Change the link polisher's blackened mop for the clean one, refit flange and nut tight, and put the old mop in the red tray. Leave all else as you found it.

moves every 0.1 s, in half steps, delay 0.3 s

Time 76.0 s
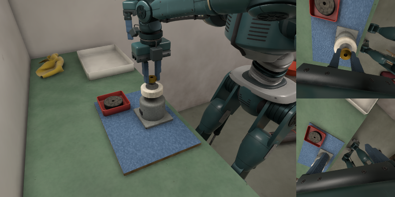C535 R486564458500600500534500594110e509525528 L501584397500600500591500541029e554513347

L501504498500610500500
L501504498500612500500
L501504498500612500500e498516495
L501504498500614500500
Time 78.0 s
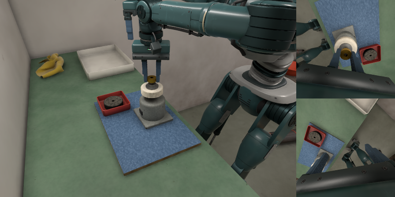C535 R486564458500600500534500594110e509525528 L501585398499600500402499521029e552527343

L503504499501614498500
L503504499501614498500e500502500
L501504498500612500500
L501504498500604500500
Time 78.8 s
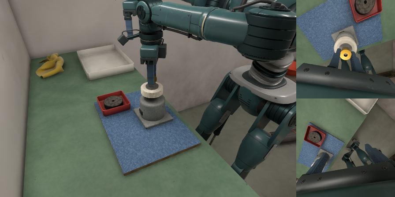C535 R486564458500600500534500594110e509525528 L501585398500600500527500596029e552531343

L503504499501500498512
hold
L500502500
hold
L500498500500476500500
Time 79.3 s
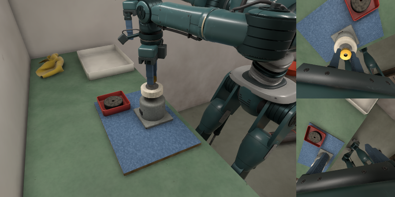C535 R486564458500600500534500594110e509525527 L501585398500600500529500596031e552531343

L500500500500432500500
L500500500500400500500
L500500500500388500500
L500498500498388499500
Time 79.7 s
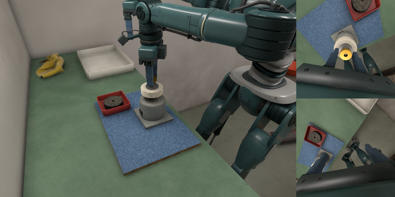C535 R486564458500600500534500594110e509525527 L501585398500600500522500597041e552531343

L500500500498388499500
L500500500500388500500
L500500500500388500500
L498498499500390500500e501484503
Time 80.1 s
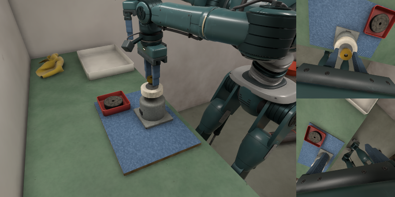C535 R486564458500600500534500594110e509525527 L501585398500600500447500585041e552529343

L498498499500388500500
L501500498500386500500
L500500500500390500500
L500500500500390500500
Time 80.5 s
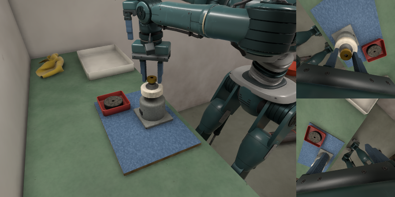C535 R486564458500600500534500594110e509525527 L501585398500600500402500518041e552527343

L500500500500388500500
L500500500500388500500
L500498500501388498500
L500498500501388498500e502480505
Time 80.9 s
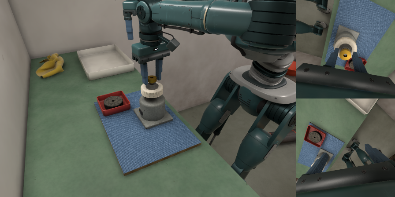C535 R486564458500600500534500594110e509525527 L501585397500600500428500431041e553525344

L500500500498390499500
L500500500498390499500
L500500500500388500500
L500500500500388500500
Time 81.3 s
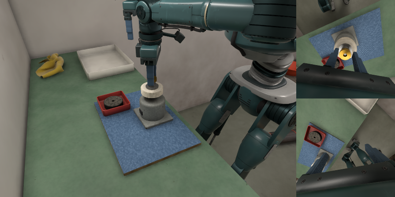C535 R486564458500600500534500594110e509525527 L501585397500600500493500400041e553522344

L500500500500388500500
L499500502500388500500
L499500502501388498500
L500500500501388498500
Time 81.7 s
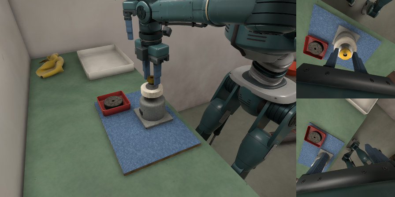C535 R486564458500600500534500594110e509525527 L501585397500600500577500436041e554518345

L500500500500390500500
L500500500498414499500
L502500501500458500500
L502500501500490500500
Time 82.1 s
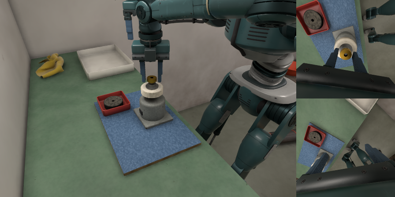C535 R486564458500600500534500594110e509525527 L501585397500600500600500504041e554516346

hold
hold
L500500500500500500460
hold
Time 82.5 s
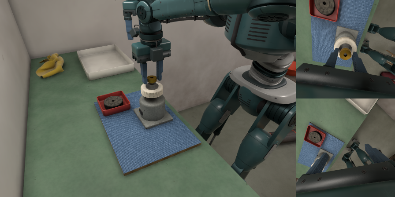C535 R486564458500600500534500594110e509525527 L501585397500600500591500542041e554514347

hold
L500500500
hold
hold
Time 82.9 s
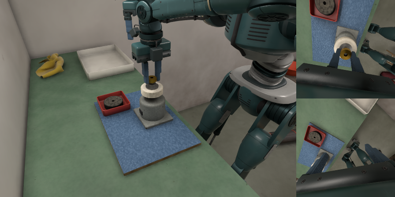C535 R486564458500600500534500594110e509525527 L501585397500600500591500542029e554513347

L500500500500526500500
L500500500500570500500
L500500500500600500500
L500500500500610500500
L500500500500612500500
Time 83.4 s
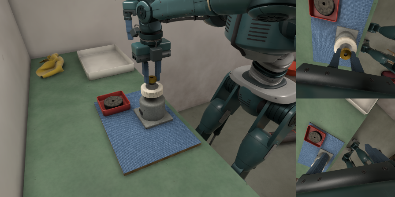C535 R486564458500600500534500594110e509525527 L501585397500600500594500535029e554514347

L500500500500612500500e500512494
L500500500500612500500
L500500500500610500500
L502500501502612501500
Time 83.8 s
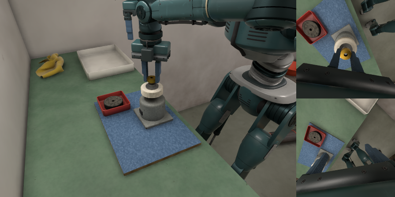C535 R486564458500600500534500594110e509525527 L500585397500600500591500458029e553518346

L502500501502612501500
L502500501500612500500
L503500499502612501500
L503500499502610501500
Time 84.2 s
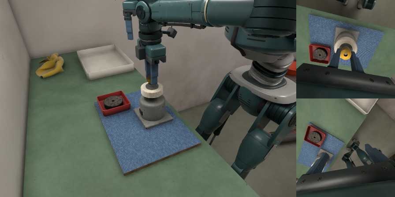C535 R486564458500600500534500594110e509525527 L500585397500600500530500405029e553521345

L503500499500610500500
L503500499500610500500
L501500498500612500500e501506496
L501500498500612500500
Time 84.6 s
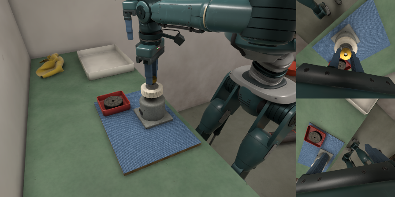C535 R486564458500600500534500594110e509525528 L500585398500600500441499420029e552525344

L501500498500612500500
L501500498500612500500
L501500498502612501500
L501500498502612501500
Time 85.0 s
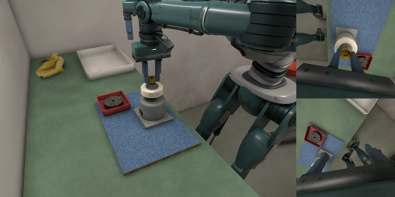C535 R486564458500600500534500594110e509525527 L501585398500600500400500490029e552527344

L501500498500612500500
L501500498500612500500
L501500498500612500500
L501500498500612500500
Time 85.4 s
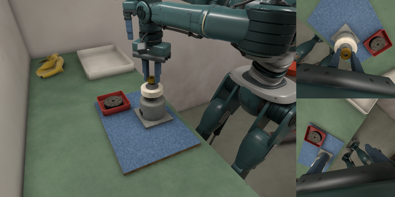C535 R486564458500600500534500594110e509525527 L501585398500600500419500559029e552529343

L501500498502610501500
L500500500500588500500
L500500500500544500500
hold
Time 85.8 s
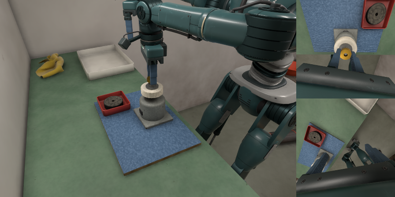C535 R486564458500600500534500594110e509525527 L501585398500600500490500599029e552531343

hold
L500500500500500500512
hold
hold
